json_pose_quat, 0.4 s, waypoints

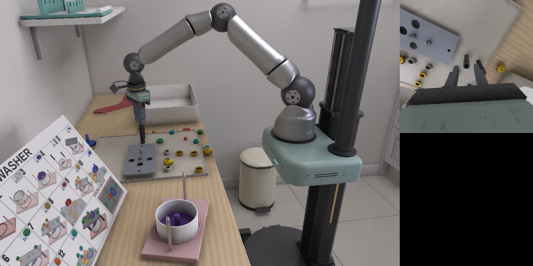R 611 -149 911, 0 0 -100, 51 -86 0, 36. Base. Camera 489 995 1372, -9 -90 -42, -99 11 -3
{"arm": {"position": [0.611, -0.149, 0.911], "rotation": [0.000, -0.965, -0.262, -0.002], "gripper": 0.036}, "base": [0.000, 0.000, 0.000]}

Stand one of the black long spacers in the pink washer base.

{"arm": {"position": [0.611, -0.149, 0.875], "rotation": [0.000, -0.965, -0.262, -0.001]}}
